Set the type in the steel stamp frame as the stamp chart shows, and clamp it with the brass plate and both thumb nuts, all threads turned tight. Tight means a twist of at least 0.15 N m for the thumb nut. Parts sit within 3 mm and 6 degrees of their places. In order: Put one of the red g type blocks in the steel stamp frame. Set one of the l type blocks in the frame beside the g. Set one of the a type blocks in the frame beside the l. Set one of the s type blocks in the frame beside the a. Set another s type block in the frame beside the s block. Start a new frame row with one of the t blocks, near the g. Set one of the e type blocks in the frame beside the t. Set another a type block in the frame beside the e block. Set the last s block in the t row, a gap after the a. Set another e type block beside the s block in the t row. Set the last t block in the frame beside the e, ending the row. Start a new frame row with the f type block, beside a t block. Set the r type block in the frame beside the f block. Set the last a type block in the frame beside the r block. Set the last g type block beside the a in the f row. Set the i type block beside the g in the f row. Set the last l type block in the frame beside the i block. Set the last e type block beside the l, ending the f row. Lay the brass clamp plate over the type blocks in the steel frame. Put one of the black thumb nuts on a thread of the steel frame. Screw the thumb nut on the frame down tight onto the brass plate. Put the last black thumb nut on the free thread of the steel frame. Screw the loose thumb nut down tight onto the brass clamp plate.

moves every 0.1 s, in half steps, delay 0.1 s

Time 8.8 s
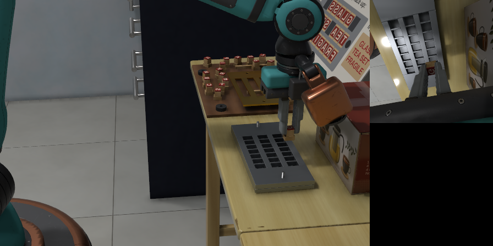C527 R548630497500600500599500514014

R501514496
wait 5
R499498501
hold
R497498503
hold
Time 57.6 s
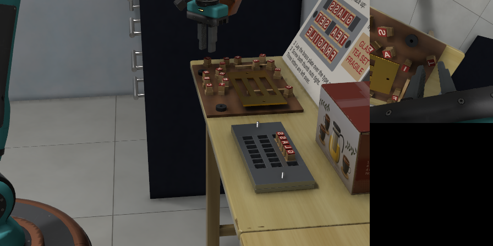C527 R511634626500600500429500571024

R499536499
R499536499
R499530499
hold
hold
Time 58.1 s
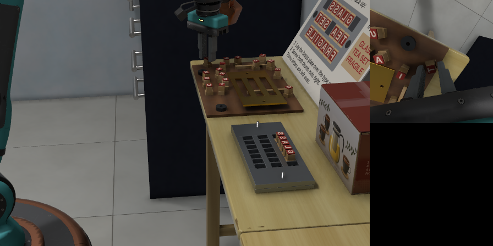C527 R511641626500600500429500571024

R497500497
R499498499500500500476
R499498499
hold
hold
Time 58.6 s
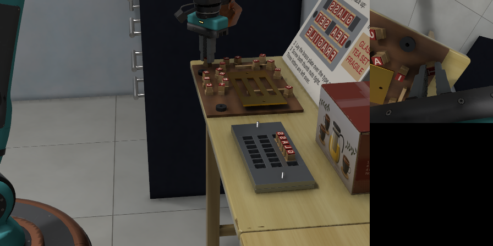C527 R511642626500600500429500571014

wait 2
R499484499
R500466497
R500442492
R501428482500498500500
R509430453500492500500
R518442417500484500500
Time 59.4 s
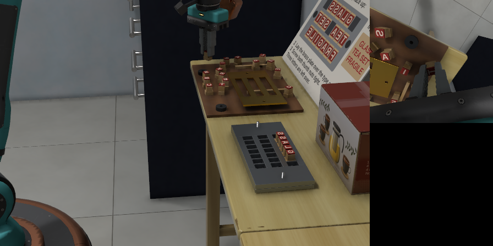C527 R511635625500600500429500571014

R525458380500478500500
R529470356500472500500
R531480345500470500500
R534484339499470499500
R532488338499470499500
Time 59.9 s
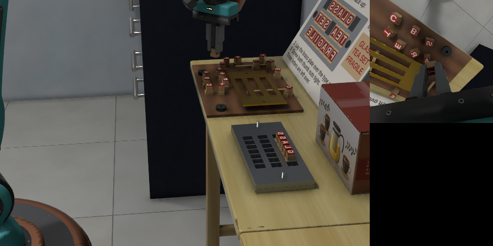C527 R516627603500600500419499559014

R534488336499470499500
R534490336499468499500
R534490336499468499500
R534492336499468499500
R535494335499468499500
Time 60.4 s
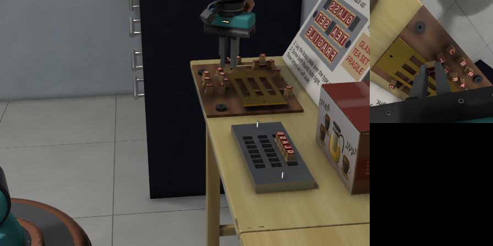C527 R523625571500600501409500540014

R535496335497470500500
R535498335497470500500
R535500335499470501500
R535500335500468500500
R535502335499468499500
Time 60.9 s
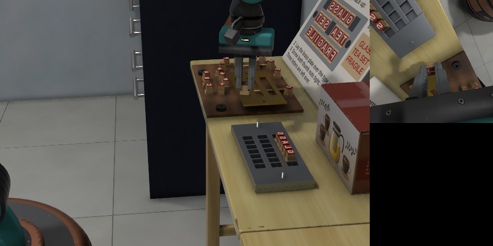C527 R530625538500600500402500520014

R535504338499468499500
R535506338497470500500
R535510341497470500500
R530522358497474500500
R525532383499478499500
